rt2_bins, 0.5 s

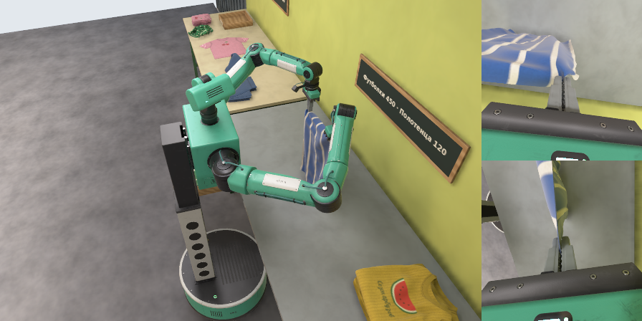R 577 -161 1277, -1 22 -97, 100 0 -1, 2. L 578 130 1284, 1 0 -100, 0 100 0, 2. Base. Camera -40 -1236 2297, 13 73 -68, 97 -23 -6

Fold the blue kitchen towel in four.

0 96 122 100 127 130 128 243 96 122 99 128 128 128 255 128 128 128
